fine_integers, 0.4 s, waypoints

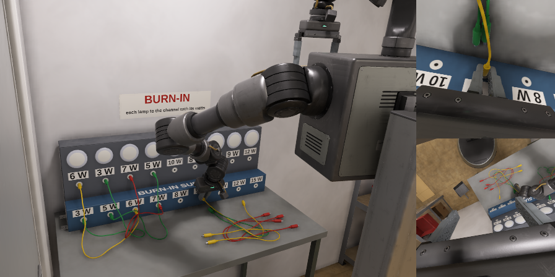R 312 48 634, 0 0 -100, 0 100 0, 110. L 567 316 49, 49 12 -86, -23 97 1, 12. Base. Camera -603 600 712, 92 -23 -32, -23 -97 5
31208,4819,63447,-16,31411,7,11000,56690,31589,4876,-2986,26004,920,1160,0,0,0

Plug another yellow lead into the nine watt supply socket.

31293,4814,63428,-13,31415,5,11000,56620,31543,4860,-2964,26011,908,2461,-6,0,1
